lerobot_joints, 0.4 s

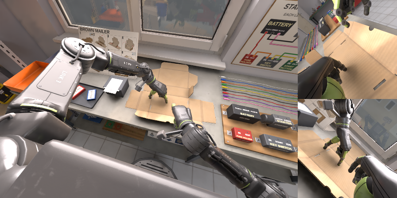R joints 20 27 -60 134 -10 -82 49, 373 -28 80, 29 8 -95, 90 30 30, 41, tips 15 8 117, 15 85 118, 6 44 75, -10 40 67, -22 39 60. L joints 89 23 -128 71 -26 38 93, 504 74 15, 1 -2 -100, 7 100 -2, 66, tips 17 10 122, 15 -97 126, 6 -44 74, -10 -40 66, -22 -39 60. Torso joints 396. Base. Head 16 54. Camera 89 21 595, 56 16 -81, 28 -96 0
{"right_j1.pos": 19.6, "right_j2.pos": 27.3, "right_j3.pos": -60.0, "right_j4.pos": 133.7, "right_j5.pos": -10.1, "right_j6.pos": -81.7, "right_j7.pos": 49.4, "right_grip.pos": 43, "right_thumb_x.pos": 15.2, "right_thumb_y.pos": 8.3, "right_thumb_z.pos": 116.9, "right_index_x.pos": 15.2, "right_index_y.pos": 85.2, "right_index_z.pos": 118.0, "right_middle_x.pos": 6.2, "right_middle_y.pos": 43.5, "right_middle_z.pos": 74.8, "right_ring_x.pos": -9.7, "right_ring_y.pos": 40.1, "right_ring_z.pos": 66.6, "right_little_x.pos": -21.6, "right_little_y.pos": 39.2, "right_little_z.pos": 60.0, "left_j1.pos": 89.3, "left_j2.pos": 23.3, "left_j3.pos": -128.3, "left_j4.pos": 70.9, "left_j5.pos": -26.1, "left_j6.pos": 38.0, "left_j7.pos": 92.8, "left_grip.pos": 68, "left_thumb_x.pos": 17.2, "left_thumb_y.pos": 10.2, "left_thumb_z.pos": 122.3, "left_index_x.pos": 15.4, "left_index_y.pos": -96.7, "left_index_z.pos": 125.9, "left_middle_x.pos": 6.1, "left_middle_y.pos": -44.0, "left_middle_z.pos": 73.8, "left_ring_x.pos": -9.9, "left_ring_y.pos": -40.2, "left_ring_z.pos": 66.4, "left_little_x.pos": -21.6, "left_little_y.pos": -39.3, "left_little_z.pos": 59.9, "t1.pos": 395.7, "forward.pos": 0.0, "left.pos": 0.0, "turn_left.pos": 0.0, "pan.pos": 16.0, "tilt.pos": 54.3}

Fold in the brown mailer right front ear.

{"right_j1.pos": 15.7, "right_j2.pos": 26.0, "right_j3.pos": -62.8, "right_j4.pos": 132.8, "right_j5.pos": -17.6, "right_j6.pos": -81.6, "right_j7.pos": 52.0, "right_grip.pos": 43, "right_thumb_x.pos": 15.4, "right_thumb_y.pos": 8.9, "right_thumb_z.pos": 116.9, "right_index_x.pos": 14.8, "right_index_y.pos": 85.5, "right_index_z.pos": 118.2, "right_middle_x.pos": 6.2, "right_middle_y.pos": 43.5, "right_middle_z.pos": 74.8, "right_ring_x.pos": -9.8, "right_ring_y.pos": 40.9, "right_ring_z.pos": 66.1, "right_little_x.pos": -21.5, "right_little_y.pos": 39.2, "right_little_z.pos": 60.1, "left_j1.pos": 87.9, "left_j2.pos": 21.8, "left_j3.pos": -128.6, "left_j4.pos": 70.0, "left_j5.pos": -26.9, "left_j6.pos": 38.5, "left_j7.pos": 91.5, "left_grip.pos": 65, "left_thumb_x.pos": 19.0, "left_thumb_y.pos": 7.7, "left_thumb_z.pos": 123.3, "left_index_x.pos": 16.5, "left_index_y.pos": -94.8, "left_index_z.pos": 125.9, "left_middle_x.pos": 6.1, "left_middle_y.pos": -44.0, "left_middle_z.pos": 73.9, "left_ring_x.pos": -10.0, "left_ring_y.pos": -40.0, "left_ring_z.pos": 66.9, "left_little_x.pos": -21.2, "left_little_y.pos": -39.6, "left_little_z.pos": 59.7, "t1.pos": 395.2, "forward.pos": 0.0, "left.pos": 0.0, "turn_left.pos": 0.0, "pan.pos": 16.0, "tilt.pos": 54.3}
